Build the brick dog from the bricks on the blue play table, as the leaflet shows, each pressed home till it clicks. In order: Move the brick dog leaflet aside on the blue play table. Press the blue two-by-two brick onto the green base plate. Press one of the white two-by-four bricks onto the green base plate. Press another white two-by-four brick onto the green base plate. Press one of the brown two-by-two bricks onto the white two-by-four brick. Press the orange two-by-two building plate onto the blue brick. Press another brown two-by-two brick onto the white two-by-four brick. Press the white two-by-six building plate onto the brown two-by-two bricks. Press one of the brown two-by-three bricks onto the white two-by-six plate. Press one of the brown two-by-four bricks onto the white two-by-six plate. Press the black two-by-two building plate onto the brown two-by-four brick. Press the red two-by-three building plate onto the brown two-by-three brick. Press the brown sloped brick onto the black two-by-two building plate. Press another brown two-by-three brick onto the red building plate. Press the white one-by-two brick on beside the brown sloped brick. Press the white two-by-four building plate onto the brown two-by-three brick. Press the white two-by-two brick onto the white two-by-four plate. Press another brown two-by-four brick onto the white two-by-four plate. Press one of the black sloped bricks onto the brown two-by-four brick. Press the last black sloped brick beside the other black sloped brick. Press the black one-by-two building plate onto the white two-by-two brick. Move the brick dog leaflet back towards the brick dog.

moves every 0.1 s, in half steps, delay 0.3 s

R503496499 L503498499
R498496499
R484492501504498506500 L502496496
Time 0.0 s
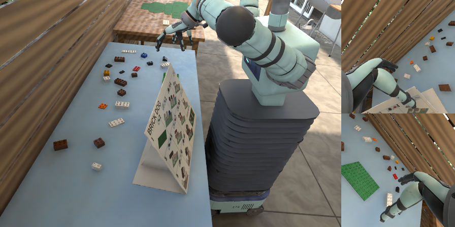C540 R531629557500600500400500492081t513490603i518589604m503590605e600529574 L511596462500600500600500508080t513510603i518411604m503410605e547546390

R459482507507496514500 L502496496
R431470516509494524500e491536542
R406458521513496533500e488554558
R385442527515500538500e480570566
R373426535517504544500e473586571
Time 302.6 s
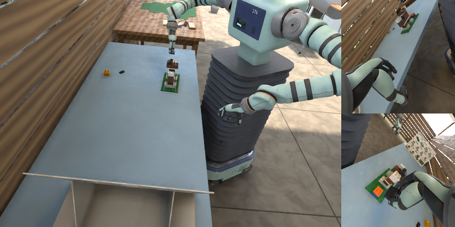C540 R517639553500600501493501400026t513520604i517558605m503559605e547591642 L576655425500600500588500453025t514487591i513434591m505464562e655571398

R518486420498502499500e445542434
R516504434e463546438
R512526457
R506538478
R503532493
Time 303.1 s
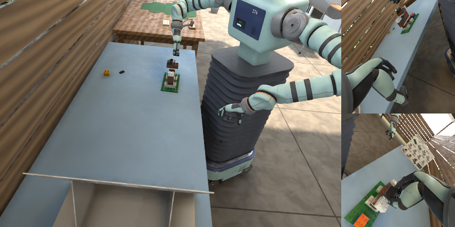C540 R522633531500600501490501400026t513520604i517558605m503558605e532600626 L576655424500600500588500453025t514487591i513434591m505464562e655571398

R502520501
R501510503
hold
hold
hold
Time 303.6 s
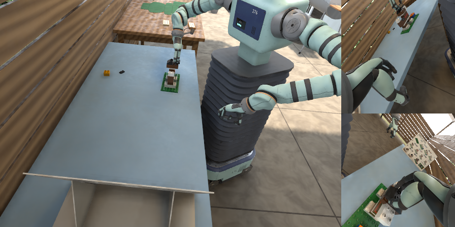C540 R523641528500600500490500400026t513520604i517558605m503558605e534606623 L576655424500600500588500453025t514487591i513434591m505464562e655571398

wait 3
R499496502
Rt501524492
hold
hold
R498498504
R494500504500498500500
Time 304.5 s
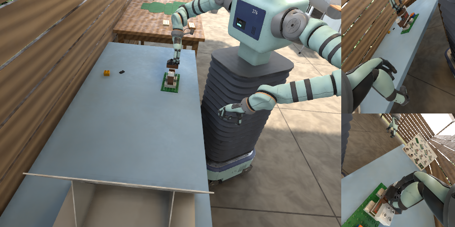C540 R523641528500600500490500400026t512520604i517558605m503559605e534606623 L576655424500600500588500453025t514487591i513434591m505464562e655571398

R494502504
R496502503500498500500
R499502502
R499502502
R502502501
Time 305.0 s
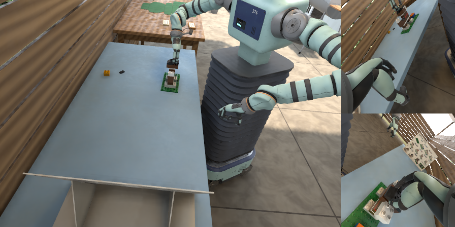C540 R521642528500600500492500400026t512520604i517558605m503559605e534606623 L576655424500600500588500453025t514487591i513434591m505464562e655571398

R502500501
hold
hold
hold
hold
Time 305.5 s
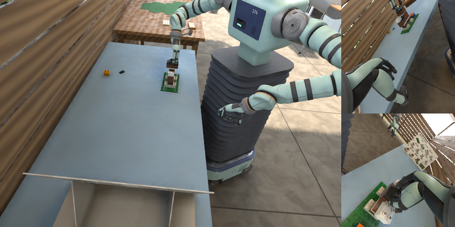C540 R521643528500600500492500400026t512520604i517558605m503559605e534606623 L576655424500600500588500453025t514487591i513434591m505464562e655571398

R502494501
hold
R502496501500502500500
R502500501
R502504501
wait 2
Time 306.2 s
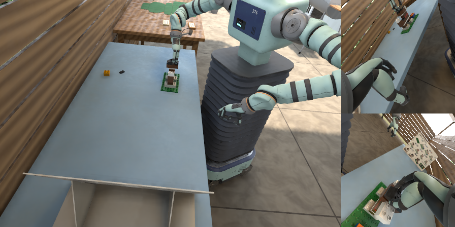C540 R521642528500600500491500400026t512520604i517558605m503559605e534606623 L576655424500600500588500453025t514487591i513434591m505464562e655571398

hold
R501504503t504527490i500482494m501490497
R501508503t504528490
R502510501
R502514501m500490497
R501514503
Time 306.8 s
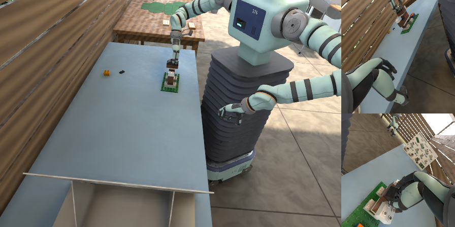C540 R521643528500600500491500400026t512520604i518558605m504559605e534607623 L576655424500600500588500453025t514487591i513434591m505464562e655571398

R501516503
hold
hold
hold
R501506503
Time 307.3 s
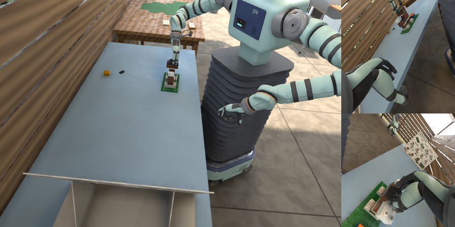C540 R521644528499600500491500400026t512520604i519557605m504558605e535607623 L576655424500600500588500453025t514487591i513434591m505464562e655572398

R501498503t502522493i499487496m500493498
R501498503500502500500t501508498i499495499m500497499
Rt500499500i500501500m500501500
Rt500499500i500501500m500501500
Rt500498500i500502500m500502500
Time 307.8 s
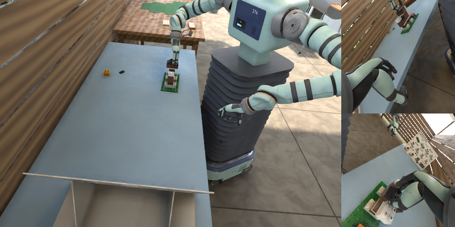C540 R521644528500600500490500400027t512519604i518558605m504559605e534607623 L576655424500600500588500453025t514487591i513434591m505464562e655572398

Rt500498500i500502500m500502500
Rt500494500i500506500m500506500
Ri500507500m500506500
Ri500505500m500504500
Rt500499500i499502500
R502496501
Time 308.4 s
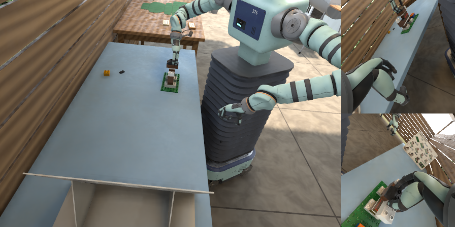C540 R521644528500600500490500400036t512514604i518563605m504563605e535607623 L576655424500600500588500453025t514487591i513434591m505464562e655571398

R502486501
R501474503
R496458503e487482500
R487448505500502500500
R464458511500506500500
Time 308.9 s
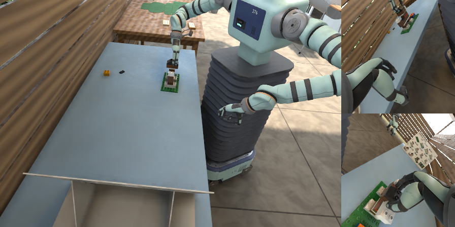C540 R521642528500600500490500400042t512512604i518566605m504566605e533606623 L576655424500600500588500453025t514487591i513434591m505464562e655571398

R439474515501512498500
R423496521501516498500
R415516524503518499500
R425538522503518499500
R441554516500516500500
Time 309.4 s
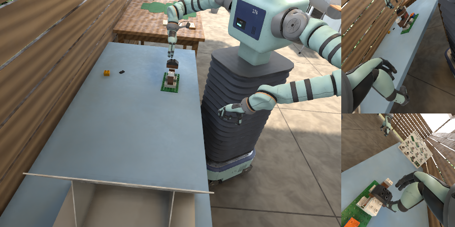C540 R509633531501600501482501402042t512512604i518566605m504566605e530599624 L576655424500600500588500453025t514487591i513434591m505464562e655571398

R465556512499512502500e516538490
R484550506501506503500e516536490
R496536503e511526492
R499522502
R502510501500502500500
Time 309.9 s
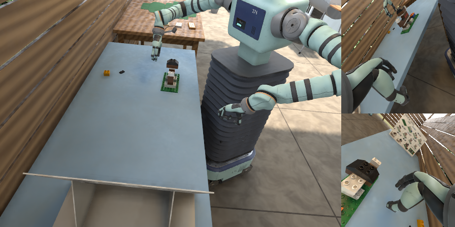C540 R495645534502600501471502404042t512512604i518566605m504566605e532605622 L576655424500600500588500453025t514487591i513434591m505464562e655571398

hold
hold
hold
Rt500499501i500501501
Rt500495501i499507501m500492497
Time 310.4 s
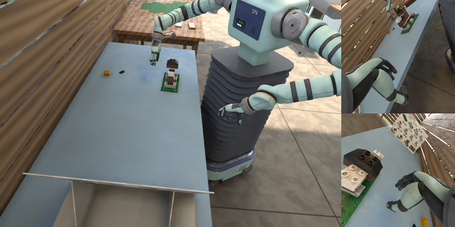C540 R495650534502600502470502405042t512512604i518566605m504566605e533607621 L576655424500600500588500453025t514487591i513434591m505464562e655571398

Rt500487501i497514501m500476482
Rt501481499i496517499m501471466
Rt500482498i496516498m502480466
Rt501488498m501492477
Rm500499488
Rm500499494
hold
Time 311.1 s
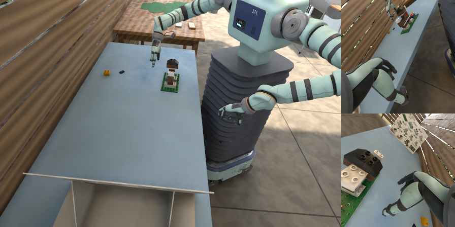C540 R495650535502600502470502405056t512493604i513586605m505537571e533607621 L576655424500600500588500453025t514487591i513434591m505464562e655571398

R499496502 L502496501
R499494502m500500499e496502500 Le500500500
R502494501e492506503 Le499500497
Re488512506 L501496503e499500497
Re484514506 L499494502e498498499
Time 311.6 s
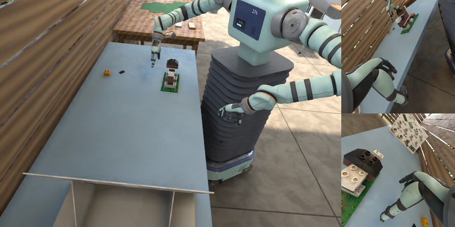C540 R494650535502600502470502405060t513490603i513589604m505536563e533607621 L576655424500600500588500453025t514487591i513434591m505464562e655571398

Re483514507 Le498496499
Re481514507 Le497496501
Re481514507 L502496501e496494503
Re481514507 Le494492504
R502496501e482512505 Le493492506
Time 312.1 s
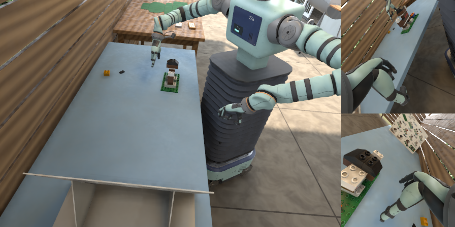C540 R494649534501600502470502405061t513490603i513589604m505536562e529611623 L576655424500600499588500453025t514487591i513434591m505464562e655570398

R502498501e485510504 L501498503e493496506
Re490508502 L501500503e494498504
R502498501 Le496500503
hold
hold
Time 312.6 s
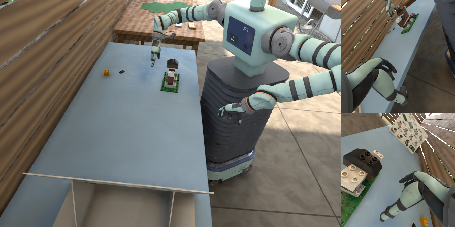C540 R494650534501600502470502405061t513490603i513589604m505536562e525614624 L576655425500600499588500453025t514487591i513434591m505464562e653568399

hold
hold
hold
R489504504t500502501i500494502
R474508508500502500500t500507501i500489496
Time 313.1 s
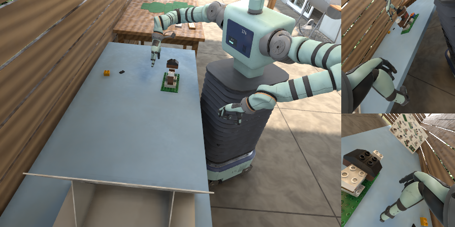C540 R494649534501600502470502405061t513490603i513589604m505536562e524614625 L576655425500600500588500453025t514487591i513434591m505464562e653568399

R454516513500508500500t500510498i500485491
R433524519501514498500t500512494i500488488
R418532523503520499500i500491489
R409534523503524499500i500497494
R408536525503526499500t497499492i500497497
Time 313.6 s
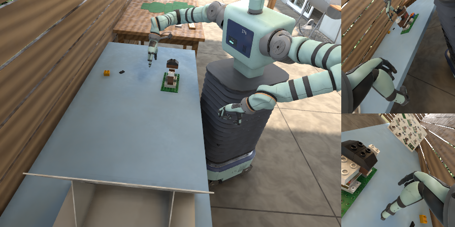C540 R487653536502600502466502406047t513496603i513574600m505536562e524616623 L576655425500600500588500453025t514487591i513434591m505464562e653568399

R408536525502526501500i500498499
R408534525500524500500t498499487
R414532523500522500500t499501493
R429528519502518501500t500503495
R444522515502514501500t500504497
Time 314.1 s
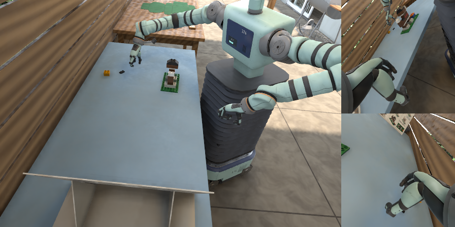C540 R461663542506600502446505416033t514507597i513567591m505536562e519621614 L576655425500600500588500453025t514487591i513434591m505464562e653568399

R462514511t500502500i500498500
R477506507t500505500i501494499m500500498
Rt500502499i500499500m501500500
R499498502i500502500m500500501
Rt500500499m500500501
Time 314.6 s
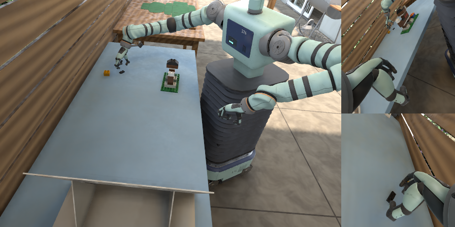C540 R445670546508600502437506423028t513510591i513566591m505536562e515623606 L576655425500600500588500453025t514487591i513434591m505464562e653568399

hold
hold
R502506501
R502516501
R502522501
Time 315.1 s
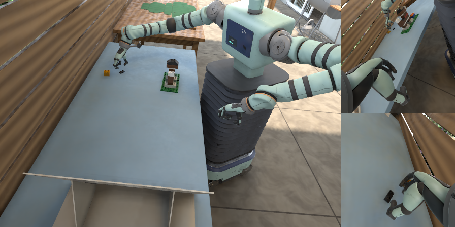C540 R445670546507600502437506423027t513513590i513567591m505536563e515623606 L576655425500600500588500453025t514487591i513434591m505464562e653568399

R502526501
R501526503
R502522501t500502500i500497500
R502514501t501504500i501495500
R502508501t501504500
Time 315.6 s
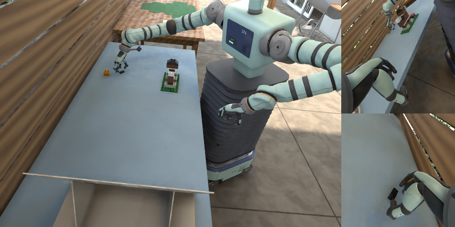C540 R444677546507600502437506423027t513513590i513567591m505536563e516626604 L576655425500600500588500453025t514487591i513434591m505464562e653568399

Rt501503500i501496501
Rt500502500i500496501
Ri500496501
Rt499496500i500496501
Ri500496501 L502496501
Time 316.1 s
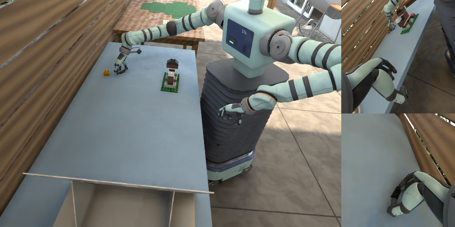C540 R444679546506600502437506423020t514517590i514561591m505536563e516627603 L576655425500600500588500453025t514487591i513434591m505464562e653568399

Rt500501500i500500501
Rt501506499i500499500m500500498
Rt501509499i500497499m500500497
hold
Ri501495499m500500497
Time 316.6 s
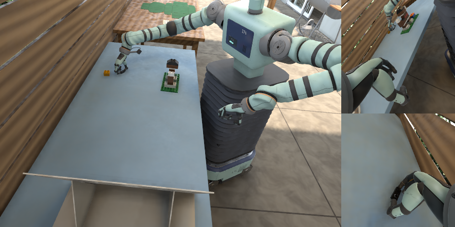C540 R444679546506600502437506423019t513516591i514558590m505536562e516627603 L576655424500600500588500453025t514487591i513434591m505464562e653568399

Rm500500497
hold
Rt500505498m500500497
hold
hold
R502490501m500500498
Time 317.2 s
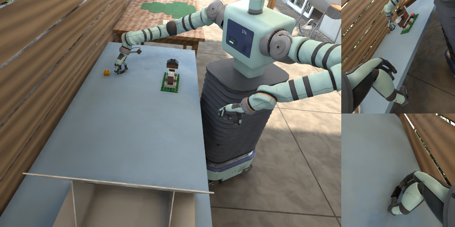C540 R444679546507600502437506423016t514518591i515558590m505537556e516627603 L576655425500600500588500453025t514487591i513434591m505464562e653568399

R504476502500502500500
R515462501500506500500
R531456499501510498500i501493498m500501498
R551452495499518497500e516488536
R565454493497526496500
R571456491498530495500
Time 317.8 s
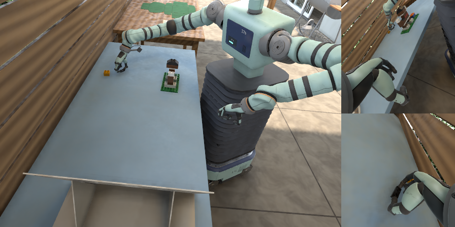C540 R447674546507600502434506425016t514519590i514559591m505537554e517624608 L576655425500600500588500453025t514487591i513434591m505464562e653568399

R570460493498530495500
R561466493498524495500
R549472495497516496500
R535480497499510497500
R522488500
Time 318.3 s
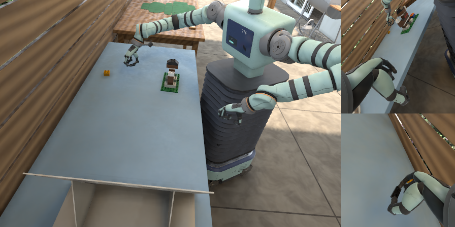C540 R464662544509600499418507443017t514519591i515559591m505538553e522619619 L576655425500600500588500453025t514487591i513434591m505464562e653568399

R511494501
R504496500
hold
hold
L502498501
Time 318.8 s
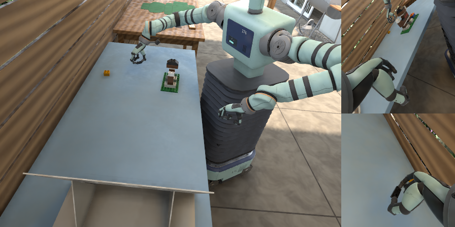C540 R470659544511599498415508449017t514519591i515559591m505538553e523618621 L576655425500600500588500453025t514487591i513434591m505464562e653568399

R501498503
R502500501e503504495 L502500501e500508496
Re505500494 Le501510494
R502498501e506496492 Le503512493
Re508494493 Le503514493
Re509492491 Le503512493
Re511488490 Le503512495
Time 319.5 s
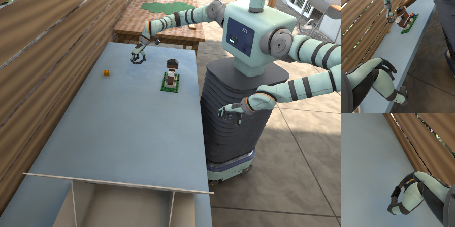C540 R470659544511599498415508448017t514519591i515559591m505538553e524617620 L576655425500600500588500453025t514487591i513434591m505464562e654569399

Re512486488 Le503512495
R502500501e513486486 Le504512497
Re515484487 Le503510499
Re514482485 Le500506500
Re514480485 Le499504502
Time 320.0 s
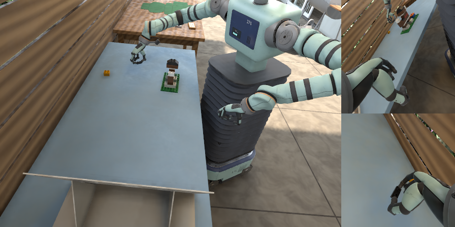C540 R470659544511599498415508448017t514519591i515559591m505538553e527613618 L576655425500600500588500453025t514487591i513434591m505464562e655571398

Re514478485 Le500504504
Re514476485 Le499502506
Re514476485 Le497500505
Re512476484 Le497498507
Re512476484 Le497496507
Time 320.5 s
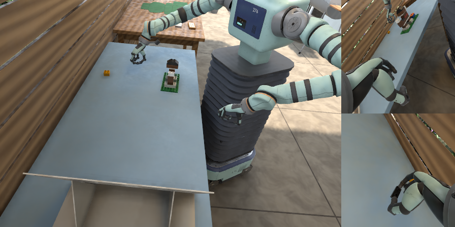C540 R470659544511599498415509448017t514519591i515559591m505538553e531607614 L576655425500600500588500453025t514487591i513434591m505464562e655572398

Re510474483 Le498496510
R502496501e510474483 Le498494510
Re509474482 Le496492509
Rt499504499i501493497e509474482 Le496492509
Re508478484 L502496501e496494509
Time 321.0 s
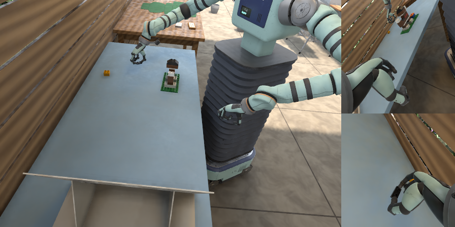C540 R471659543511599498415509448017t514519591i515559591m505538553e535600610 L576655425500600500588500453025t514487591i513434591m505464562e655570401

R501496503e506482487 Le497494507
Re502486490 Le497496505
Re502488492 Le497496505
L500494500
Re500494496 Le499498502
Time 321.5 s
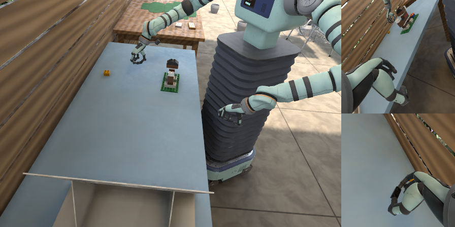C540 R470659544511599498415508448017t513519591i515558591m505538553e536594606 L576655425500600500588500453025t514487591i513434591m505464562e654568403

L502496501
hold
R502496501
hold
hold
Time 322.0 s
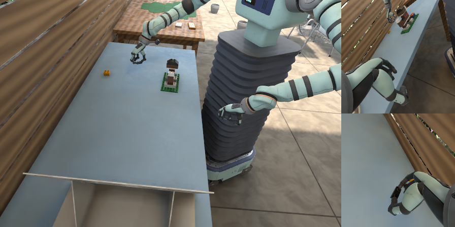C540 R471659544511599498415508448017t513519591i515558591m505538553e537593606 L576655424500600500588500453025t514487591i513434591m505464562e654568403

R512488499500502500500
R526482497500504500500
R546474497498512499500
R564464495497522496500
R574458493497530496500
R577456492497534496500
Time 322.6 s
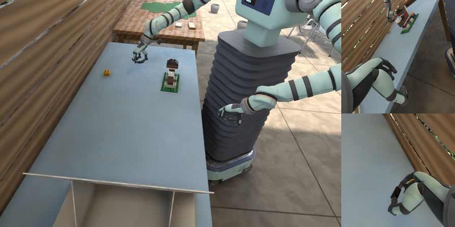C540 R476656543511599497412508452017t513519591i515558591m505538553e540594609 L576655424500600500588500453025t514487591i513434591m505464562e654568403

R579458491495536496500
R579458491495536496500
R581458492497534496500
R582462490497534496500
R579470491497532496500
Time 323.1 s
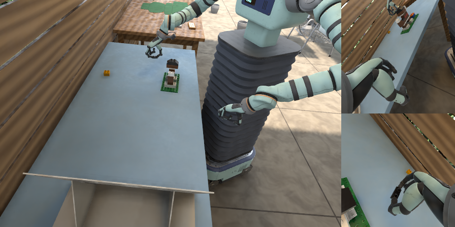C540 R497645541512599489402510481017t513518591i515558591m505538553e552600615 L576655424500600500588500453025t514487591i513434591m505464562e654568403

R574482493497526496500
R558504494498516499500
R539522497500508500500
R521524499
R506520501
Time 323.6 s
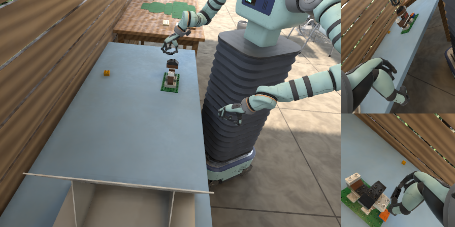C540 R516640539510598483401511506017t513518591i515558591m505538553e567609611 L576655424500600500588500453025t514487591i513434591m505464562e654568403

R502510501
hold
hold
hold
R501498503
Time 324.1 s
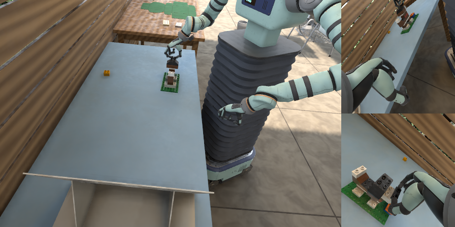C540 R519645538510598484401512508017t513518591i515558591m505538553e569610611 L576655424500600500588500453025t514487591i513434591m505464562e654568403

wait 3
R501498503495504497500
R501500503491506496500
R501502503491506496500
R499502502493504497500t501505498
R499506502496502498500
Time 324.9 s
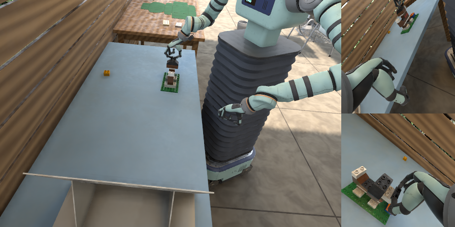C540 R519645538512597480401514510017t513518591i515558591m505538553e570610612 L576655424500600500588500453025t514487591i513434591m505464562e654568403

R501508503
hold
hold
R502498501
hold
